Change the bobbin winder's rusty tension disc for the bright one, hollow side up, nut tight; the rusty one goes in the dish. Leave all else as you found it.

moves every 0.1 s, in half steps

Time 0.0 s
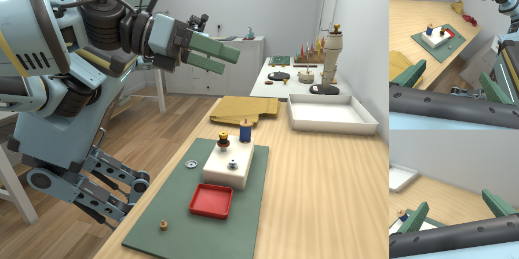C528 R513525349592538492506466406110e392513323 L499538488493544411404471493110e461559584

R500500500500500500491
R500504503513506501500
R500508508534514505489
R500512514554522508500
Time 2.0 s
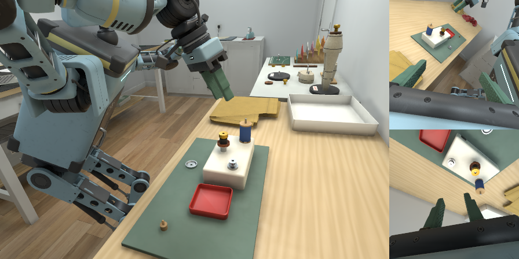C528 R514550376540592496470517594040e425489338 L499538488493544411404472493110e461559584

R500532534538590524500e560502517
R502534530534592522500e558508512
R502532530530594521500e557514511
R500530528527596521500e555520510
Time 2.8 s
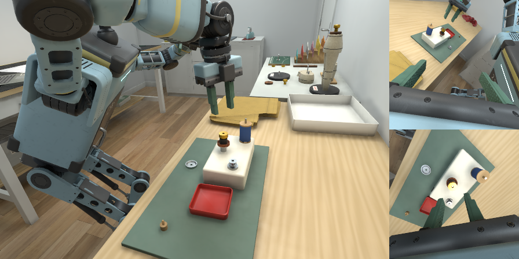C528 R515563388507600499591494540040e449494344 L499538488493544411404472493110e461559584

R500524517507598513500e531516508
R500520511504594510500e524516504
R499518507503588506500e514506506
R500516503503578503500
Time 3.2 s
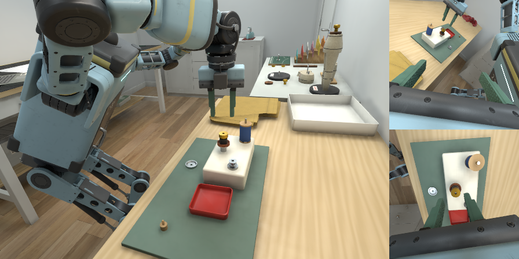C528 R515567391500600500596500473040e454497345 L499538488493544411404471493110e461559584

R500512503501564501500
R500508500500542500500
R500504500
hold
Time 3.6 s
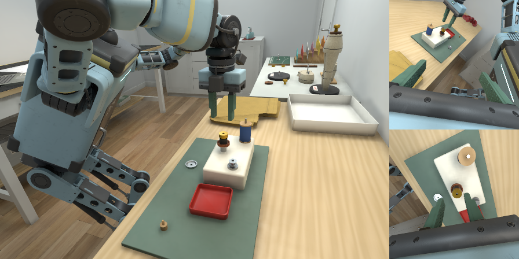C528 R515569391500600500586500449040e454495347 L499538488493544411404471493110e461559584

hold
R501514490
R501528482
R500534486500498500500
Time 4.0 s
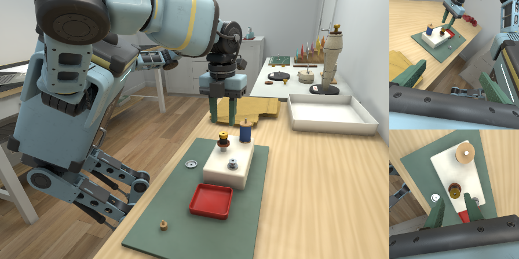C528 R515573388500600500586500450040e454496346 L499538488493544411404471493110e461559584

R500536494
R500534500500498500500
R500532500
R500526500500498500500
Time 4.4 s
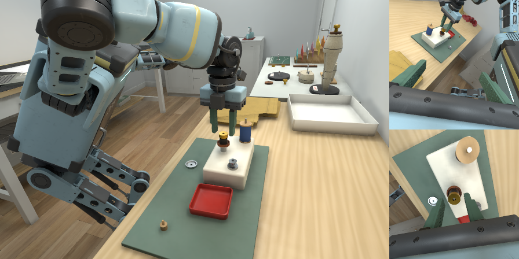C528 R515580388500600500587500451040e456499345 L499538488493544411404471493110e461559584

R500520500
R501514501
R500508500500498500500
hold
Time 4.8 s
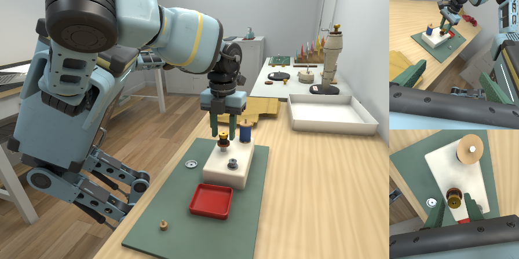C528 R515583388500600500588500452040e457500345 L499538488493544411404471493110e461559584

R500500500
R500500500500500500460
hold
hold
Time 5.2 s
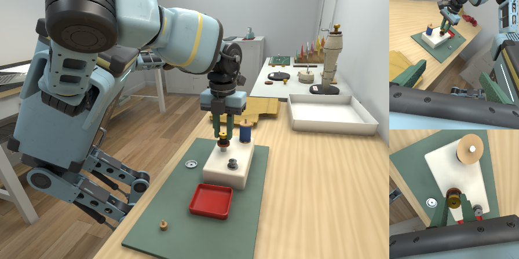C528 R515583388500600500588500452025e457500345 L499538488493544411404471493110e461559584

hold
hold
hold
R500500500500452500500
R500500500500404500500
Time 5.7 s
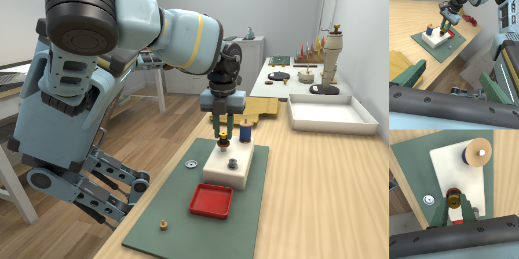C528 R515583388500600500597500475025e458501345 L499538488493544411404471493110e461559584

R500500500500386500500
R500500500499386499500
R500500500499386499500
R500500500500386500500
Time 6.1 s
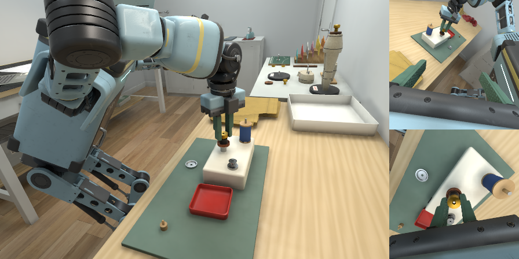C528 R515583388500600500582500558025e458506341 L499538488493544411404471493110e461559584

R500500500500384500500e503528483
R500500500500386500500
R499500499500386500500
R499500499499386499500
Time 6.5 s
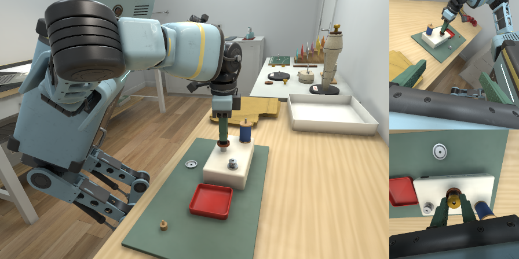C528 R515583388500600500508500600025e459511338 L499538488493544411404471493110e461559584

R499500499499384499500
R499500499499386499500
R499500499499386499500e503520491
R499500499499386499500
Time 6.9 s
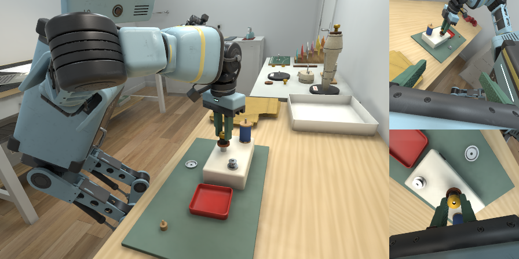C528 R515583388500600501429499571025e459515336 L499538488493544411404471493110e461559584

R499500499499384499500
R499500499499386499500
R500500497499386499500
R500500497497384497500e503518494
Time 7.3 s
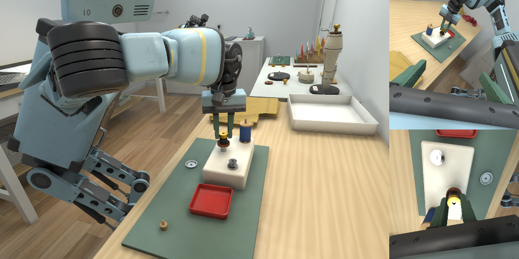C528 R515583388499600501400499492025e460517336 L499538488493544411404471493110e461559584

R500500497497384497500
R500500497499386499500
R500500497499386499500
R500500497500386497500
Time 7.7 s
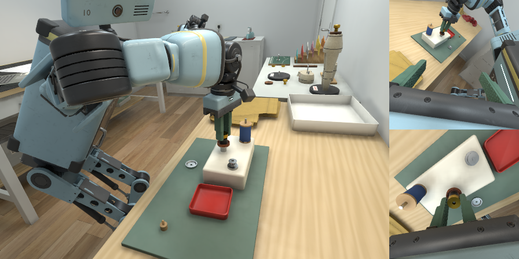C528 R515583388499600500442500418025e460520335 L499538488493544411404471493110e461559584

R500500497500384497500e500514494
R500500497499386499500
R501500499499386499500
R501500499499394499500
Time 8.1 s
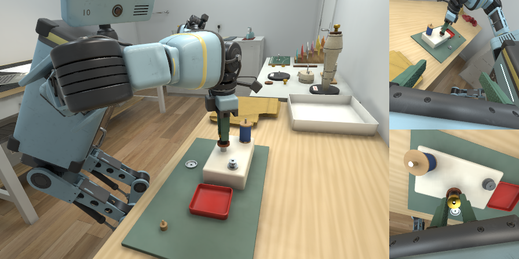C528 R515583388500600500524501403025e460522334 L499538488493544411404472493110e461559584

R500502497499434499500
R500502497499476499500
hold
hold
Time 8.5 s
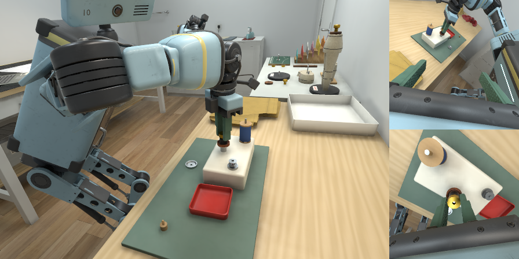C528 R515583388500600501543501410025e460522334 L499538488493544411404471493110e461559584

R501500499500548500510e500500500
R501500499500598500509
R500500500500616500500
R499498501500614500500e500494503
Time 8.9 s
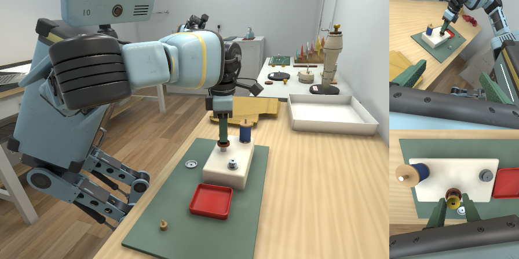C528 R515583388500600500476500403034e460521334 L499538488493544411404471493110e461559584

R499498501501614501500
R500500500501616501500
R500500500500614500500
R500500500500614500500
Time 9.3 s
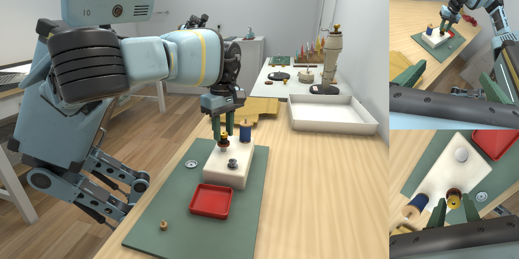C528 R515583388500600500411500455034e460519335 L499538488493544411404471493110e461559584

R500500500501616501500e500494503
R500500500501614501500
R500500500501614501500
R501500501500614500500
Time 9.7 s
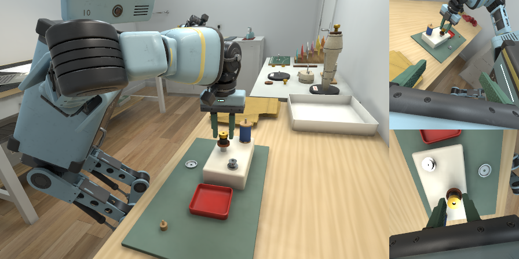C528 R515583388500600500408500540034e459517336 L499538488493544411404471493110e461559584

R500500500500616500500
R500500500501614501500e497490503
R500500500501614501500
R500500500500614500500
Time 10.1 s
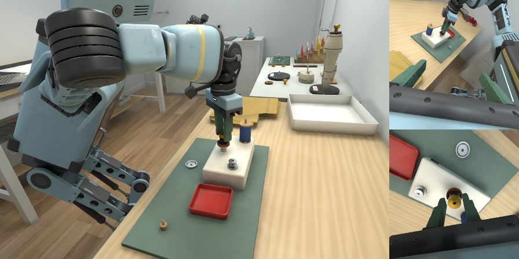C528 R515583388500600500471500596034e459513337 L499538488493544411404471493110e461559584

R500500500500616500500
R500500500501614501500e497486506
R500500500503614500500
R500500500500614500500
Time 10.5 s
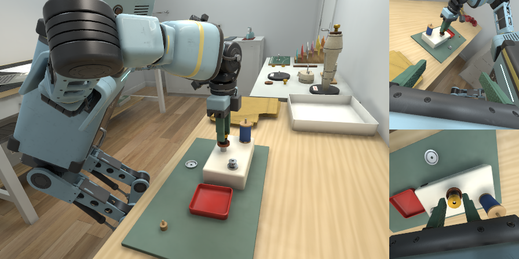C528 R515583388500600500555500584034e458510339 L499538488493544411404471493110e461559584

R499500501500614500500
R500500500500614500500
R500500500503614500500e497484509
R500500500503614500500
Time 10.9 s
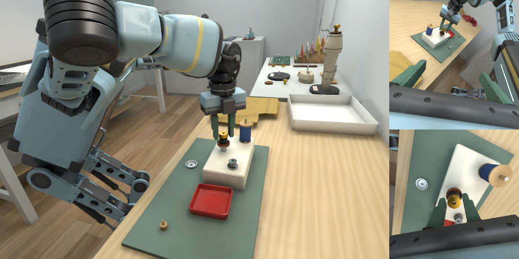C528 R515583388500600500599500513034e458505341 L499538488493544411404471493110e461559584

R500500500501614501500
R500500500500598500483
R500500500500518500500
R500500500500432500500
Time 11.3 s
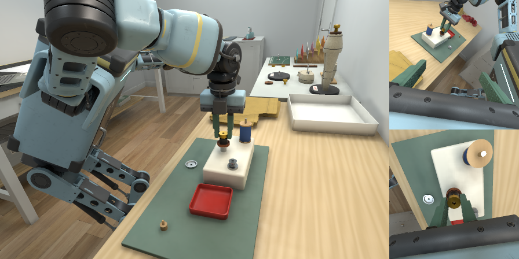C528 R515583388500600500597500476025e457501344 L499538488493544411404471493110e461559584

R500500500500394500500
R500500500499386499500
R500500500499386499491
R500500500499386499500
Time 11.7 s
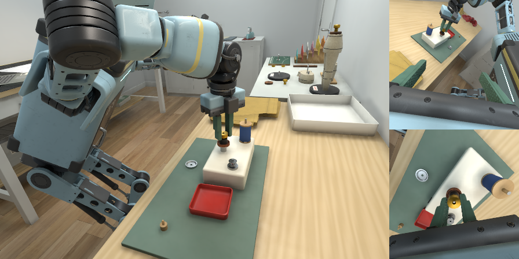C528 R515583388500600500582500558025e458506341 L499538488493544411404471493110e461559584

R500500500499386499500e504530484
R500500500500386500500
R500500500500384500500
R500500500499384499500
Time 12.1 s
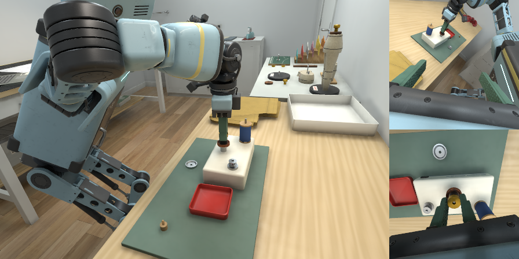C528 R515583388500600501508499600025e459512338 L499538488493544411404471493110e461559584

R499500499499386499500
R499500499499386499500
R499500499497384500500
R499500499497386500500e506520494
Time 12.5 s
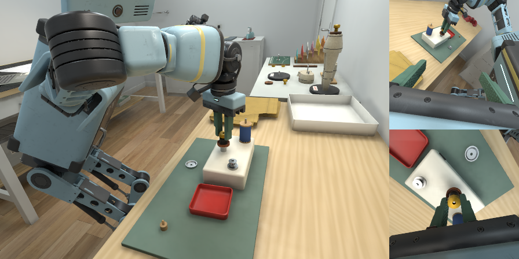C528 R515582388500600501429499570025e459514337 L499538488493544411404471493110e461559584

R499500499499386499500
R499500499499386499500
R499500499499386499500
R500502497499384499500
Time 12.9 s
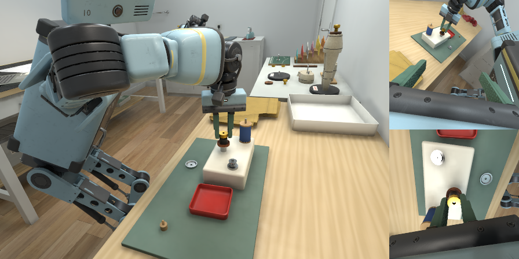C528 R515582388499600501400499492025e460518335 L499538488493544411404471493110e461559584

R500502497499386499500
R500502497500386497500e500514494
R500502497500384497500
R500502497500384497500
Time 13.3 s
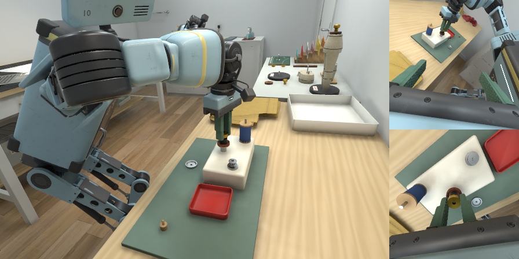C528 R515582388499600500443500418025e460520335 L499538488493544411404471493110e461559584

R500502497499386499500e503512497
R501502499499386499500
R500502497499384499500
R500502497499394499500e501514496
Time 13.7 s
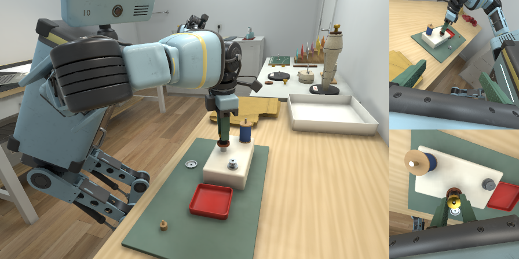C528 R515582388500600500525500403025e460522334 L499538488493544411404472493110e461559584

R500502497499434499500
hold
hold
hold
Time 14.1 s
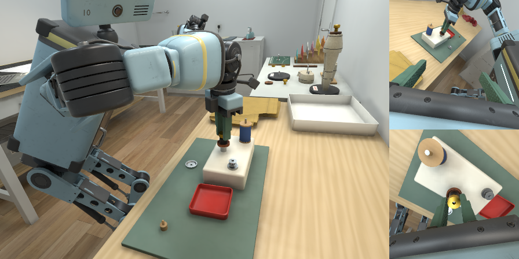C528 R515582388500600501543501410025e460524334 L499538488493544411404471493110e461559584

R501500499500548500510
R501500499500596500509
R500500500500614500500
R499500501500616500500
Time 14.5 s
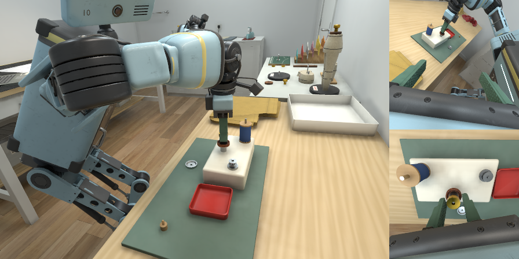C528 R515582388500600500477500403034e460521334 L499538488493544411404471493110e461559584

R499500501501614501500e500494503
R500498500501616501500
R501500499501616501500
R500500500500614500500
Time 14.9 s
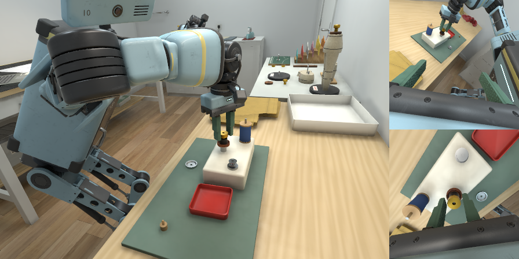C528 R515582388500600500410500456034e460519335 L499538488493544411404471493110e461559584

R499500501500616500500e500494503
R499500501501614501500
R500500500501614501500
R501500499500614500500
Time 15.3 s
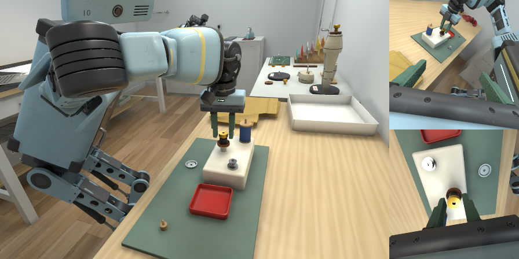C528 R515582388500600500408500539034e459517336 L499538488493544411404471493110e461559584

R500500500500616500500
R500500500501616501500
R500500500501614501500e499490504
R500500500500614500500
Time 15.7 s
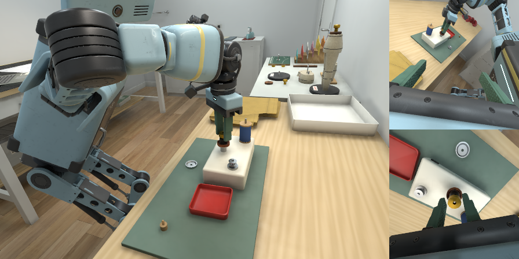C528 R515582388500600500471500596034e459514337 L499538488493544411404471493110e461559584

R500500500500614500500
R501498501503614500500
R500500500503614500500
R500500500500614500500e499486507
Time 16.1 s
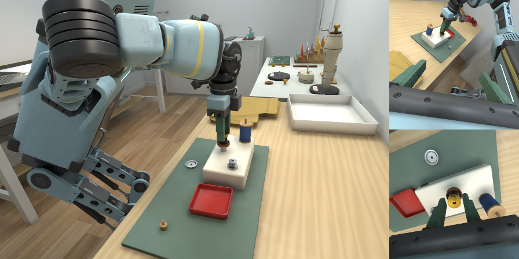C528 R515582388500600500554500584034e458509339 L499538488493544411404471493110e461559584

R499500501500614500500
R500500500501616501500
R500500500501616501500
R500500500500614500500
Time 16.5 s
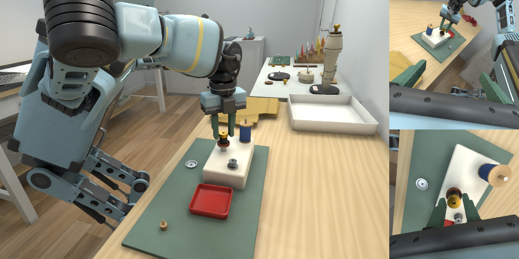C528 R515582388500600500599500512034e458505341 L499538488493544411404471493110e461559584

R500500500500614500500
R500500500500600500483
R500500500500518500500
R500500500500432500500
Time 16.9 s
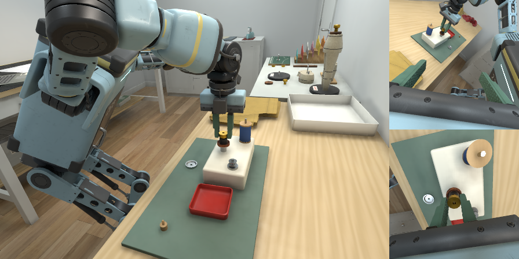C528 R515582388500600500597500475025e458501344 L499538488493544411404471493110e461559584

R500500500500392500500
R500500500500384500500
R500500500500386500491
R500500500500386500500e503528483
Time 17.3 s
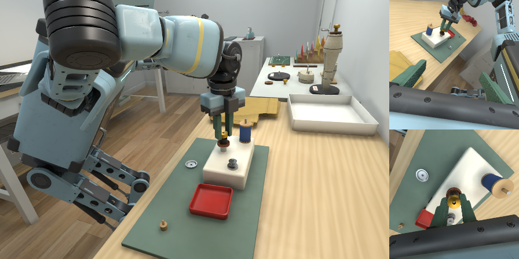C528 R515582388500600500582500558025e458506341 L499538488493544411404471493110e461559584

R500500500499384499500
R500500500499386499500
R500500500500386500500
R500500500500384500500
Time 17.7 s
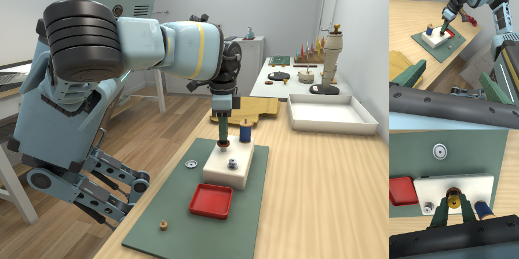C528 R515582388500600500508500600025e459511338 L499538488493544411404471493110e461559584

R500500500499386499500
R500500500499386499500e503520491
R499500499499384499500
R499500499499386499500
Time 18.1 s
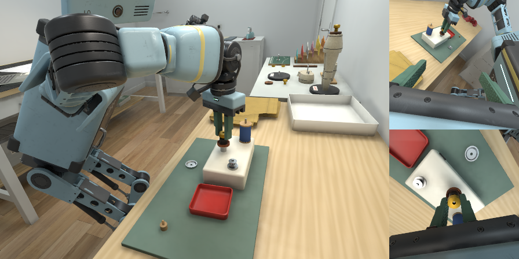C528 R515582388500600501429499571025e459515336 L499538488493544411404471493110e461559584

R499500499499386499500
R500502500499384499500
R500502500499384499500e504516496
R499502499499386499500
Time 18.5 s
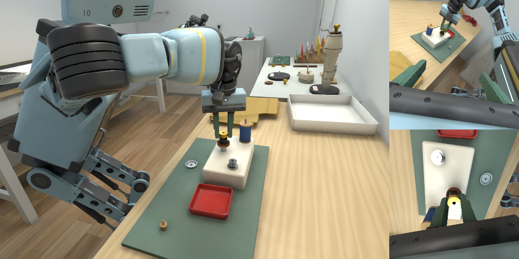C528 R515582388499600501400499492025e460518335 L499538488493544411404471493110e461559584

R500502497499386499500
R500502497497384497500
R501502499499386499500e503516494
R500502500499386499500
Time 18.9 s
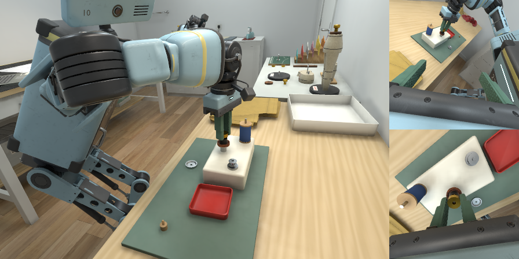C528 R515582388499600500442500418025e460520335 L499538488493544411404472493110e461559584

R499502499499386499500
R499502499499384499500
R500502497500386500500
R500502497500394500500e503514497
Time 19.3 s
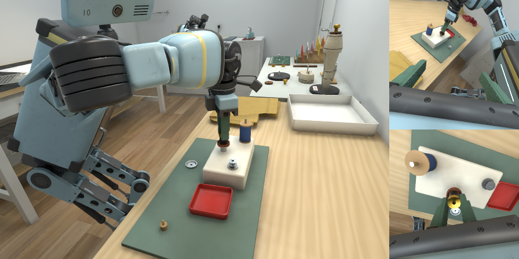C528 R515582388500600501524501403024e460522334 L499538488493544411404471493110e461559584

R499502499499434499500
R500502500500476500500
hold
hold
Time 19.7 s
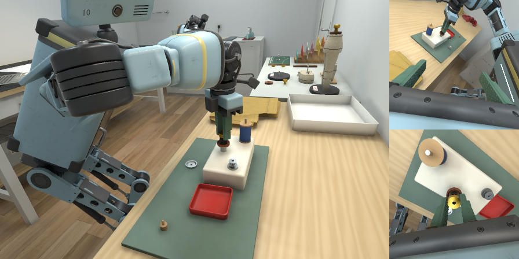C528 R515582388500600501543501410024e460523334 L499538488493544411404472493110e461559584

R500500497499548501510
R500500497499598501509
R501500501500614500500e499492501
R500498503501614499500
